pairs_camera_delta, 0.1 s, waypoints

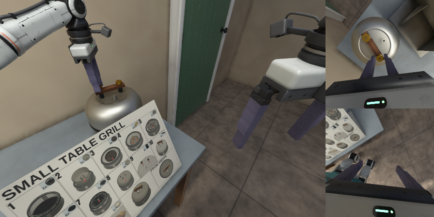R 230 62 299, 0 77 63, 99 -10 12, 128. L -260 -90 553, 0 77 64, 18 62 -76, 34. Base. Camera 550, 0 -77 -63

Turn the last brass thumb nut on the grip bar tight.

R: position x=+0 y=+0 z=+0 rotation rx=-0.1 ry=+0.5 rz=+0.1 | L: position x=+0 y=-1 z=+0 rotation rx=+0.0 ry=-20.1 rz=-16.5 | base forward=+0 left=+0 turn_left=+0.0
